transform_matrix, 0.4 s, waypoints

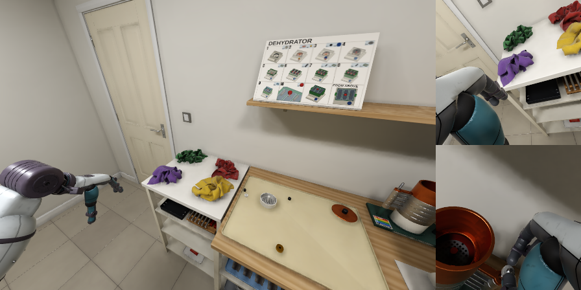R 764 -842 222, -2 1 -100, 97 -26 -2, 5, tips 24 38 133, 27 73 136, 9 55 79. L 418 551 212, 0 0 -100, -98 -18 0, 119, tips 21 14 152, 30 -130 154, 6 -130 154. Base. Camera 135 22 684, 86 22 -47, 25 -97 0
right matrix: 0.260 0.965 -0.023 0.764 0.966 -0.259 0.009 -0.842 0.003 -0.025 -1.000 0.222; gripper: 0.005; thumb: 0.024 0.038 0.133; index: 0.027 0.073 0.136; middle: 0.009 0.055 0.079
left matrix: 0.176 -0.984 0.001 0.418 -0.984 -0.176 0.005 0.551 -0.004 -0.002 -1.000 0.212; gripper: 0.119; thumb: 0.021 0.014 0.152; index: 0.030 -0.130 0.154; middle: 0.006 -0.130 0.154
base: 0.000 0.000 0.000

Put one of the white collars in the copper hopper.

right matrix: 0.260 0.964 -0.061 0.764 0.966 -0.259 0.017 -0.842 0.001 -0.063 -0.998 0.200; gripper: 0.000; thumb: 0.024 0.044 0.132; index: 0.028 0.068 0.134
left matrix: 0.176 -0.984 0.001 0.418 -0.984 -0.176 0.004 0.551 -0.004 -0.001 -1.000 0.212
